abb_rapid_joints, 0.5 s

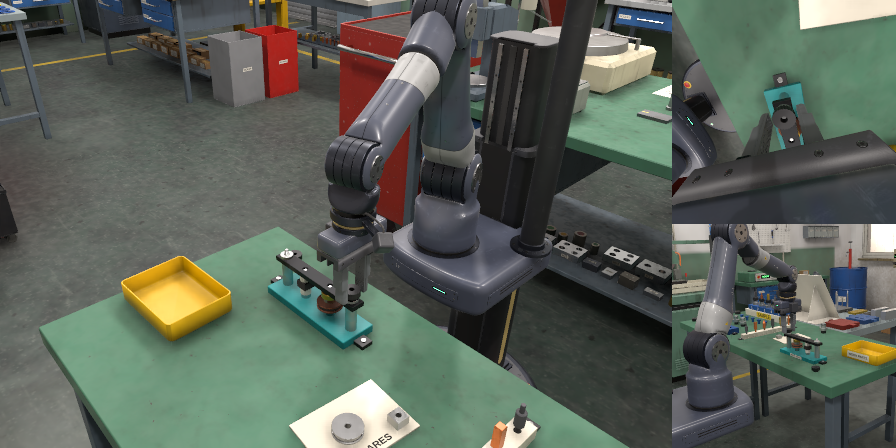R joints -17 27 85 0 69 103, 478 128 916, 0 0 -100, 100 6 0, 36. Torso joints 397. Base. Camera 999 660 1475, -58 -64 -51, -74 67 1
MoveAbsJ [-17.0,26.5,85.0,0.1,68.6,103.4], vmax, fine, tool0;
g_MoveTo 36.2;
Set_torso [397.0];
Set_base [0.0,0.0,0.0];

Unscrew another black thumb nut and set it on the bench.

MoveAbsJ [-16.9,26.5,85.0,0.2,68.6,165.5], vmax, fine, tool0;
